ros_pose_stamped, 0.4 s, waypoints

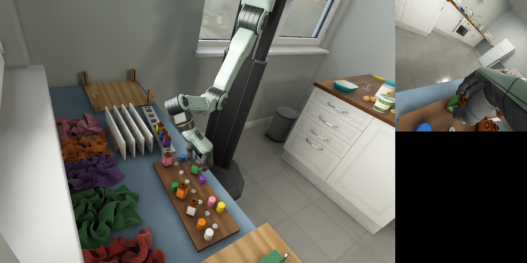R 619 15 74, 15 3 -99, 3 100 3, 28, tips 19 32 149, 31 80 150, 8 80 150, -13 49 80. Base. Camera 1262 152 709, -79 -20 -58, -36 92 17
pose: {position: {x: 0.6187, y: 0.0146, z: 0.0736}, orientation: {x: 0.016, y: 0.997, z: 0.015, w: 0.076}}
gripper: {position: 0.0283}
thumb: {thumb_x: 0.0195, thumb_y: 0.0322, thumb_z: 0.1487}
index: {index_x: 0.0311, index_y: 0.0795, index_z: 0.1496}
middle: {middle_x: 0.0077, middle_y: 0.0797, middle_z: 0.1496}
ring: {ring_x: -0.0134, ring_y: 0.0486, ring_z: 0.0796}
base: {forward: 0.0000, left: 0.0000, turn_left: 0.000}

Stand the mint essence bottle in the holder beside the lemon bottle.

pose: {position: {x: 0.6186, y: 0.0146, z: 0.0789}, orientation: {x: 0.016, y: 0.997, z: 0.015, w: 0.076}}
gripper: {position: 0.0102}
thumb: {thumb_x: 0.0215, thumb_y: 0.0503, thumb_z: 0.1437}
index: {index_x: 0.0298, index_y: 0.0712, index_z: 0.1478}
middle: {middle_x: 0.0077, middle_y: 0.0712, middle_z: 0.1469}
ring: {ring_x: -0.0134, ring_y: 0.0486, ring_z: 0.0761}
